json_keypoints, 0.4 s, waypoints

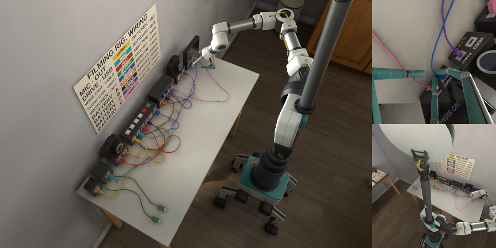R 681 -293 44, 49 2 -87, 87 6 49, 25, tips 0 -29 167, 11 7 199, -11 9 198. Base. Camera 146 858 1367, 25 -47 -85, -88 -47 0
{"arm": {"points": [622.1, -295.8, 149.0, 661.2, -294.7, 33.3, 700.2, -291.7, 55.2], "thumb": [0.0, -28.7, 167.3], "index": [11.1, 7.3, 199.3], "middle": [-11.3, 9.1, 197.8]}, "base": [0.0, 0.0, 0.000]}

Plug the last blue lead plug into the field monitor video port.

{"arm": {"points": [604.2, -284.9, 174.7, 644.2, -284.7, 59.6, 680.9, -283.9, 80.1], "thumb": [0.0, -28.7, 167.2], "index": [10.5, 6.2, 199.4], "middle": [-10.0, 5.8, 200.3]}, "base": [0.0, -0.1, 0.000]}
